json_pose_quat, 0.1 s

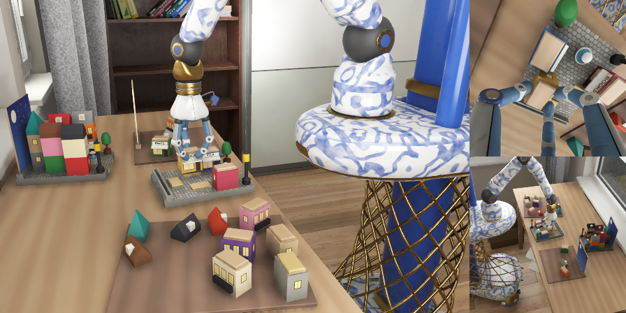R 460 -102 83, 1 1 -100, -9 100 1, 32, tips 0 -35 147, 15 10 145, -15 10 146. Base. Camera 617 835 447, -26 -89 -37, -96 28 -1
{"arm": {"position": [0.460, -0.102, 0.083], "rotation": [0.007, -0.046, 0.999, 0.003], "gripper": 0.032, "thumb": [0.000, -0.035, 0.147], "index": [0.015, 0.010, 0.145], "middle": [-0.015, 0.010, 0.146]}, "base": [0.000, 0.000, 0.000]}

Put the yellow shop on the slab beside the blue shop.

{"arm": {"position": [0.459, -0.102, 0.077], "rotation": [0.014, -0.046, 0.999, 0.000], "gripper": 0.017, "thumb": [0.000, -0.022, 0.143], "index": [0.012, 0.003, 0.143], "middle": [-0.012, 0.001, 0.144]}}
